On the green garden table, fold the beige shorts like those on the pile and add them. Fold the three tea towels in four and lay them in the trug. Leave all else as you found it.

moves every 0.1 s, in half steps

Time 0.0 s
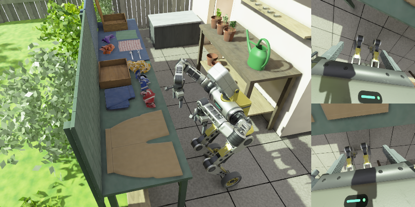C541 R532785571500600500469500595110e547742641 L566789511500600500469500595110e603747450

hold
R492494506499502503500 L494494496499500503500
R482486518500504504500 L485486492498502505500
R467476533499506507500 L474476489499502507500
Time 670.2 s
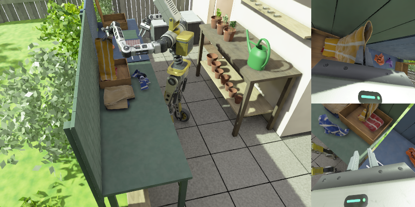C541 R456753801451570448415476547026e552721849 L372728733433571522483456588003e434719660

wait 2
L498506505
L497512515
L494518523497500499500
L493522530
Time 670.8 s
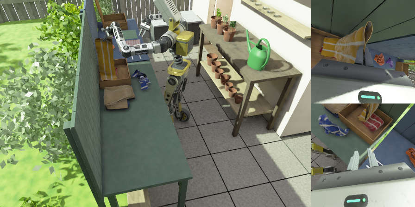C541 R456753801451570448415476547026e552721849 L371731736433571522483457588003e434720663

L493524530
L493526530
L493526530498500501500
L493528530
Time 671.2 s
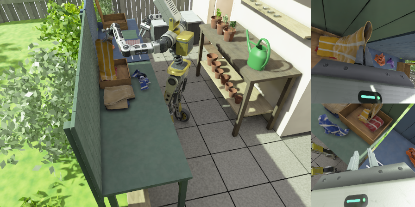C541 R456753801451570448415476547026e552721849 L370736742433571521483457589003e433722669

L495528530
L495528530
L495528530
L492528529499500498500
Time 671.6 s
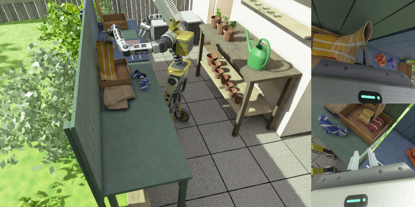C541 R456753801451570448415476547026e552721849 L368743749433571521483458589003e432724674

L494528528
L494530528
L496530527
L496530527e500502522
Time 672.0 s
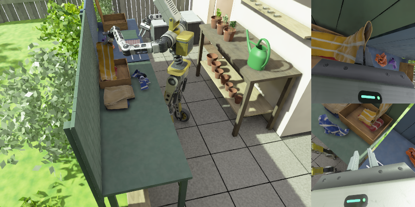C541 R456753801451570448415476547026e552721849 L367749755434572521482458589003e433727680

L496530527e501504524
L494530528
L496530527
L497532524
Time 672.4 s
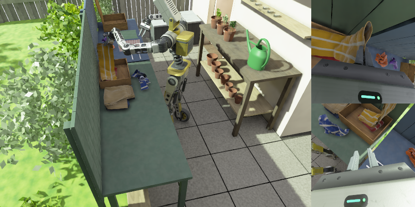C541 R456753801451570448415476547026e552721849 L366756761434572521482458589003e433728686

L496526518
L498518514
L499508507
hold
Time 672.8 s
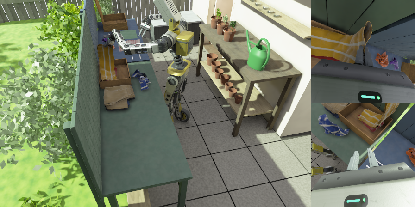C541 R456753801451570448415476547026e552721849 L366760764434572521482458589003e434730689

hold
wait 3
L500502491
L500506482500498500500
L501510470
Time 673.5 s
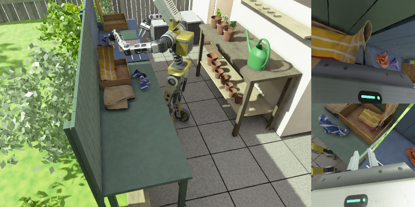C541 R456753801451570448415476547026e552721849 L366760762433572521482458589003e434731687

L501512463501496502500
L502512461501496502500
L503516462500496500500
L503516462500496500500
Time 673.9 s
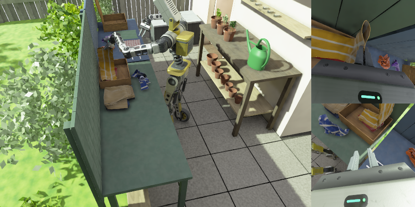C541 R456753801451570448415476547026e552721849 L366763754432571519480457588003e434733679

L503518462500496500500e502506461
L503520462502496499500e502504461
L504520464
L505522466503498501500
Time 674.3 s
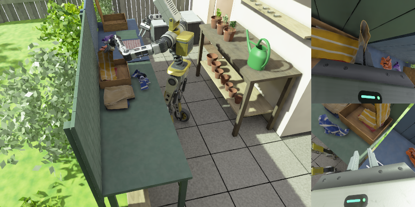C541 R456753801451570448415476547026e552721849 L367767746432571518478456587003e434735671

L504524469
L504526469503500501500
L502526470503500501500
L503526471503500501500
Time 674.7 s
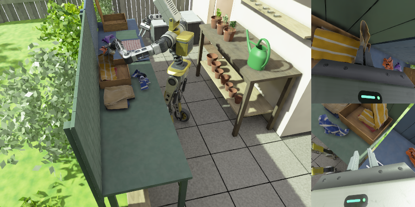C541 R456753801451570448415476547026e552721849 L368773739431570520478454586003e436738663

L506528472503500501500
L504530473504500500500
L503530471
L504530473503500501500
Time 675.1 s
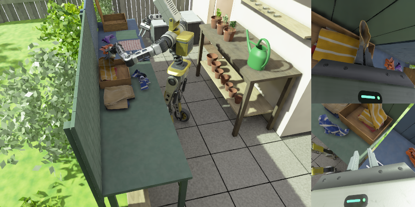C541 R456753801451570448415476547026e552721849 L369779733431569521478452585003e438740657

L504530473503500501500
L504532473503500501500
L504530473503500501500
L505530475504500500500
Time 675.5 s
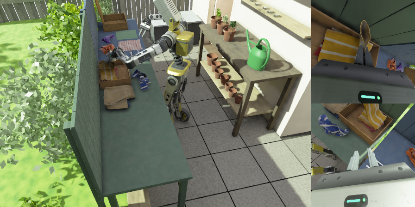C541 R456753801451570448415476547026e552721849 L370786728430568523479450584003e441742651

L505530475504500500500e510502477
L504530473503500501500e510500477
L505532475504500500500
L505532475505500502500
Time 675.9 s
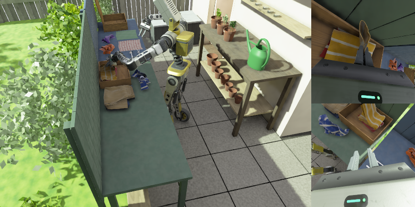C541 R456753801451570448415476547026e552721849 L371792722430567525479447582003e443743646

L506532477
L504532478503500501500
L504534478504500500500
L504534478504498500500
